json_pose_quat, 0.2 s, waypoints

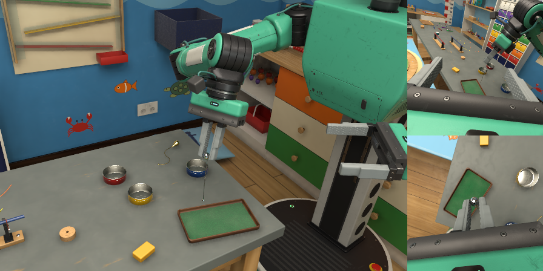R 652 24 957, 29 14 -95, 40 -92 -1, 15. L 531 239 1046, 73 -68 -7, -67 -73 7, 110. Camera 1083 518 1386, -55 -66 -51, -79 61 7
{"right": {"position": [0.652, 0.024, 0.957], "rotation": [0.039, -0.967, -0.199, -0.157], "gripper": 0.015}, "left": {"position": [0.531, 0.239, 1.046], "rotation": [0.272, 0.690, -0.242, 0.625], "gripper": 0.110}}

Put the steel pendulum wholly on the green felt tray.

{"right": {"position": [0.628, 0.067, 0.954], "rotation": [0.046, -0.955, -0.241, -0.167], "gripper": 0.011}, "left": {"position": [0.531, 0.238, 1.046], "rotation": [0.271, 0.690, -0.243, 0.625]}}
